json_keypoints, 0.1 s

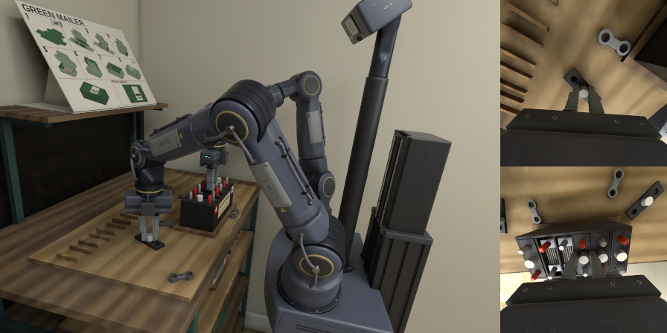R 391 -43 119, 0 0 -100, -2 -100 0, 24. L 487 168 34, 0 0 -100, -91 -41 0, 17. Base. Camera 131 786 449, 16 -94 -29, -98 -20 10
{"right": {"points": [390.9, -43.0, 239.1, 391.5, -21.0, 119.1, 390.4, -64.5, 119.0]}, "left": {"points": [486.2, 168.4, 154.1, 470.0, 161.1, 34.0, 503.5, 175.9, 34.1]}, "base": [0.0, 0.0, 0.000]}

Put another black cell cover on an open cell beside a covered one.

{"right": {"points": [391.0, -43.6, 249.4, 391.6, -21.5, 129.5, 390.6, -65.1, 129.4]}, "left": {"points": [486.4, 167.9, 167.2, 473.6, 161.9, 47.2, 499.9, 173.8, 47.3]}, "base": [0.1, 0.0, 0.000]}
